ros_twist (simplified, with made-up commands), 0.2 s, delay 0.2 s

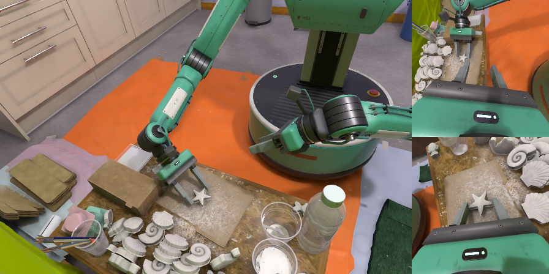R 667 -216 334, 21 74 -65, 96 -27 0, 57. L 547 -77 477, 12 -79 -60, -93 11 -34, 50. Camera 977 50 963, -59 -39 -71, -46 88 -11

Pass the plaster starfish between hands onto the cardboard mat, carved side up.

right_twist: {linear: {x: 0.001, y: -0.001, z: -0.007}, angular: {x: 0.00, y: 0.00, z: 0.00}}
right_gripper: {position: 0.047}
left_twist: {linear: {x: 0.000, y: 0.001, z: -0.001}, angular: {x: 0.00, y: 0.00, z: 0.00}}
left_gripper: {position: 0.050}
